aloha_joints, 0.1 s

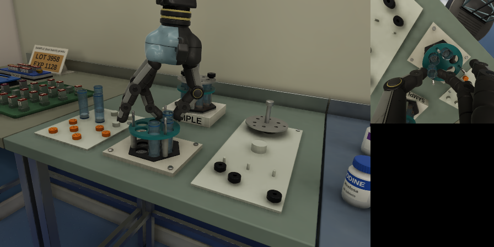R joints 33 75 -7 110 98 9 115, 439 -310 91, -3 5 -100, -36 93 6, 19, tips 0 -22 176, 30 95 176, 0 20 178, -30 95 177. Torso joints 955. Camera -119 -462 295, 91 18 -37, 21 -98 4
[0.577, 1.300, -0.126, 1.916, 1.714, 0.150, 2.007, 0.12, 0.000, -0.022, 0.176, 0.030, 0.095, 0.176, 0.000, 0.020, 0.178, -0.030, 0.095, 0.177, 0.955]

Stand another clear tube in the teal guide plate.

[0.569, 1.312, -0.134, 1.907, 1.738, 0.159, 1.989, 0.03, 0.000, -0.011, 0.172, 0.030, 0.095, 0.176, 0.000, 0.003, 0.171, -0.030, 0.094, 0.177, 0.955]
